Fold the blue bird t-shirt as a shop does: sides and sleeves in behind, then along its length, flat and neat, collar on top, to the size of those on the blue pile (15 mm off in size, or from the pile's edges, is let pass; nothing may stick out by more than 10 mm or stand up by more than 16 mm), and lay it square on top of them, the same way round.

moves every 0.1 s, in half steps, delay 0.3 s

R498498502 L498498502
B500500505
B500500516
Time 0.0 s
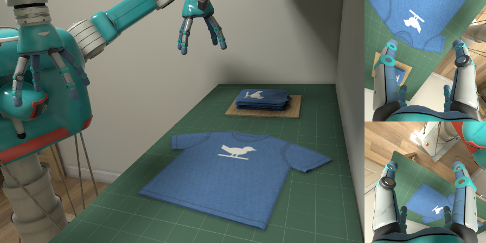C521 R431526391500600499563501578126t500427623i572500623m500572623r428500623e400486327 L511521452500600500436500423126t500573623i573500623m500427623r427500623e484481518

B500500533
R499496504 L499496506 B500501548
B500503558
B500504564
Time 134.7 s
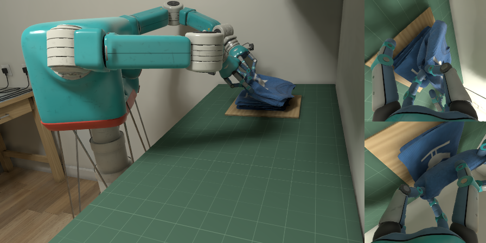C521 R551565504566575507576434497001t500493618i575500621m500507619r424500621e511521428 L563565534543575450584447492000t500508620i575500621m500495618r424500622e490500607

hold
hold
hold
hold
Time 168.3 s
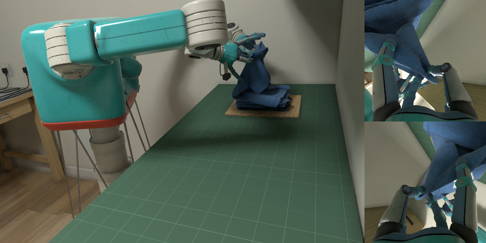C521 R554543500587535535468484593000t500492621i578500621m500505621r422500621e512505411 L569545535529532410592516536000t500508619i575500622m500494619r425500622e486524611

R477486509495498487500e500490516 L478488507494500488500
R478490507495498487500 L478490507494502488500
R477492509495498487500 L480490508494500488500
R479490510494500488500 L480492508494500488500
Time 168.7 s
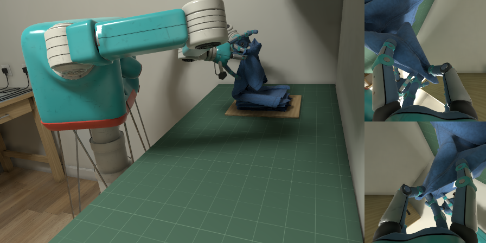C521 R549540502589526537464491593000t500492621i578500621m500505621r422500621e512505414 L565542537532525409593508535000t500508619i575500622m500494619r425500622e481527615

R480490508494500488500 L480492508496500491500
R480492508496500489500 L480492508496500491500
R480494508498500491500 L482492506496500491500
R482494508495500493500 L482496506496502491500
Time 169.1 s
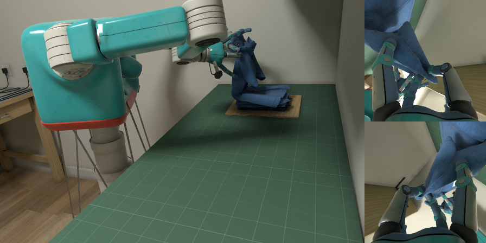C521 R545538504591519536463499593000t500492621i578500621m500505621r422500621e512504418 L560540538534518408594501535000t500508619i575500622m500494619r425500622e477530618

R484494507495500493500 L484496507496502491500
R484496507497500493500 L485496505497500493500
R487496505497500493500 L487496503497500495500
R491496502 L491496504
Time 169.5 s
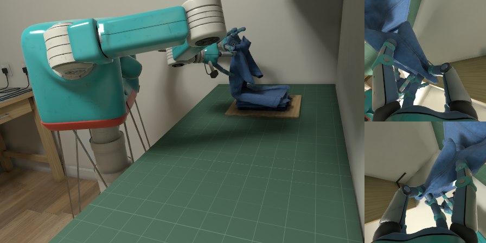C521 R541537506592513536463504593000t500492621i578500621m500505621r422500621e512504422 L557539540535513407594496535000t500508619i575500622m500494619r425500622e472532621

hold
hold
hold
hold
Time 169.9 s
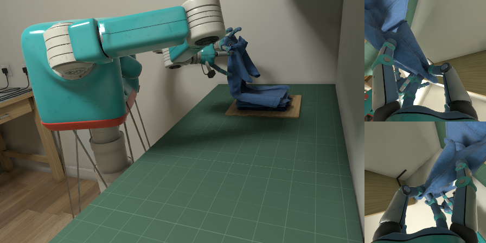C521 R539537507593510536463508593000t500492621i578500621m500505621r422500621e512504425 L554539541535510407594493535000t500508619i575500622m500494619r425500622e470534622

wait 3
R503500497498498500500 L503498495502500500500
R508502492 L509500490504500501500
R513504489498498500500 L513502489503500503500
R515504489496498499500e501492488 L513504489503500505500
R515506487 L513504487503500505500e517496489
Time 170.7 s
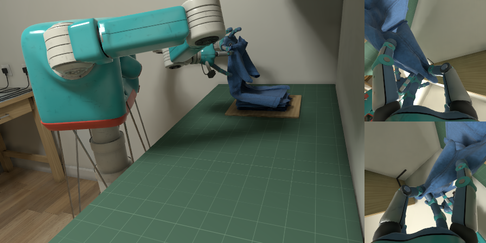C521 R539537506593510536463508592000t500492621i578500621m500505621r422500621e512504424 L555539541535510407594493535000t500508619i575500622m500494619r425500622e470534621

R516506485496500499500 L515506487503500507500e520490486
R518506486496500499500 L516502485503500507500
R518514486496498501500 L516510485505500507500
R520510486496498499500 L518508486505498507500
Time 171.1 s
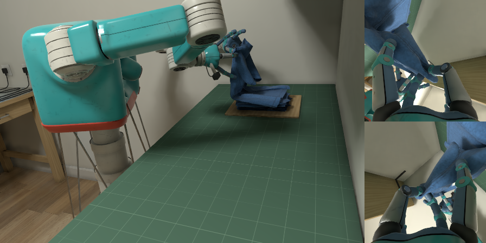C521 R543539504592511537462510592000t500492621i578500621m500505621r422500621e512503421 L558541538535514407594496534000t500508619i575500622m500494619r425500622e474534619

R518512484494498499500 L516508485505500507500
R518514484494498501500 L516508485505500507500
R520514484496498501500 L516510485504500509500
R520516482496498499500 L516510485504498509500
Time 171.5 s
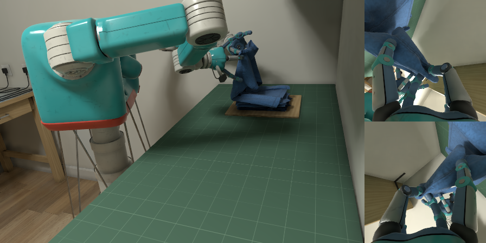C521 R547541501592512538461512591000t500492621i578500621m500505621r422500621e512503418 L562542535534517407594499534000t500508619i575500622m500494619r425500622e479531616

R520518482494498499500 L515510487504498509500
R520520484494498501500 L513510487504500509500
R520518484496498501500 L513512487504500509500
R518522484496498501500 L513512487506500512500
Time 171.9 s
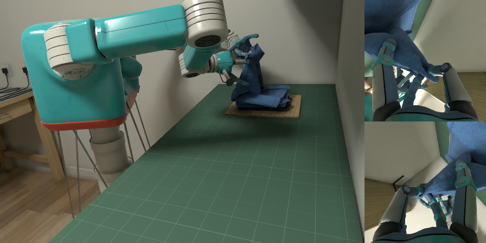C521 R552545497591513538460516590000t500492621i578500621m500505621r422500621e512504414 L566546532533523408594505535000t500508619i575500622m500494619r425500622e483530612

R518524486496498501500 L510512490506500512500
R517522488496496499500 L510512490504500509500
R515522489496498499500 L509510490504500509500
R513522489496500499500 L508508492504500509500
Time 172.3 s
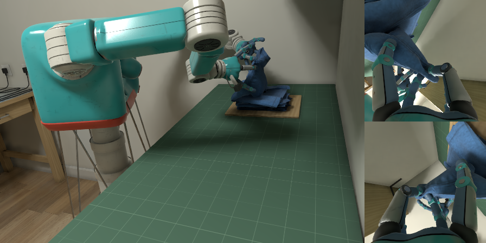C521 R557550494591515539458519589000t500492621i578500621m500505621r422500621e512506411 L569549529531529409593511535000t500508619i575500622m500494619r425500622e488529609

R512522492496498501500 L506510493505500507500
R512520494e500510500 L506508493505500507500
R510520494498500500500e501512506 L504506493505500507500
R507520495498500500500e501514506 L501506494503500507500
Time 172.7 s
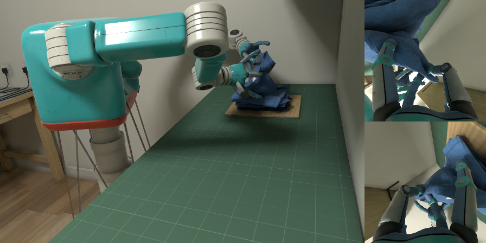C521 R560555491590516540457521588000t500492621i578500621m500505621r422500621e512509409 L571552527528533410592517535001t500508619i575500622m500494619r425500622e491528605

R505518497e500512500 L503506497503500507500
R505516497498500500500 L503504497503500507500
R503514497 L501504496
L498500498502500502500
